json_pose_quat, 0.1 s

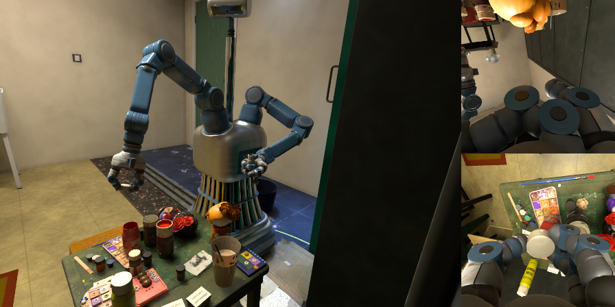R 227 -685 678, 8 -28 -96, 17 95 -27, 21, tips 0 -22 115, 16 22 117, -15 21 117. L 422 -287 697, 38 -93 -4, 93 37 4, 0, tips 0 20 119, 15 12 51, -16 14 76. Camera 1034 -932 1042, -71 64 -29, 66 75 4
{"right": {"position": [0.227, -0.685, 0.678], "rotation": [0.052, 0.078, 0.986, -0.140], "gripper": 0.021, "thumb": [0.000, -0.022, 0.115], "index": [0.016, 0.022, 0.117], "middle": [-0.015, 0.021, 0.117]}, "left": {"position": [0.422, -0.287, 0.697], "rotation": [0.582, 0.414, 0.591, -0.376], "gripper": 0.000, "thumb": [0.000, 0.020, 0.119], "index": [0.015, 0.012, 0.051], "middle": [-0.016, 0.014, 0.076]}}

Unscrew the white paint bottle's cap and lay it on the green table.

{"right": {"position": [0.212, -0.729, 0.641], "rotation": [0.070, 0.163, 0.972, -0.154], "gripper": 0.006, "thumb": [0.000, -0.009, 0.108], "index": [0.009, 0.009, 0.110], "middle": [-0.010, 0.009, 0.111]}, "left": {"position": [0.422, -0.288, 0.697], "gripper": 0.006, "index": [0.015, -0.004, 0.033], "middle": [-0.017, -0.023, 0.028]}}
